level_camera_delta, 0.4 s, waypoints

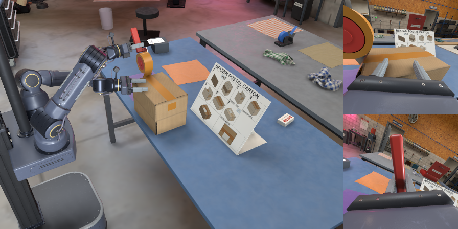R -163 751 1585, 86 0 51, 44 -52 -73, 22. L -135 878 1385, 97 12 19, 19 0 -98, 70. Base. Camera 1083, 0 61 79, 100 -1 0

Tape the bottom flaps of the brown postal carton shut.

R495501509495499497478 L501505500500500502500
